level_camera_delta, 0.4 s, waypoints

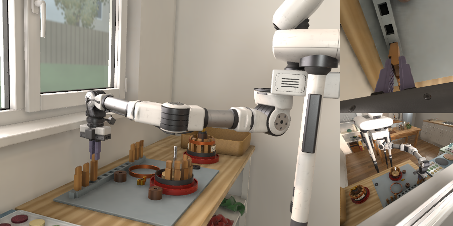R -273 359 1244, -1 100 0, 92 0 -39, 11. Base. Camera 494, 1 14 99, 100 -5 0

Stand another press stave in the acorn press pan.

R592467528500549500489 B500500500
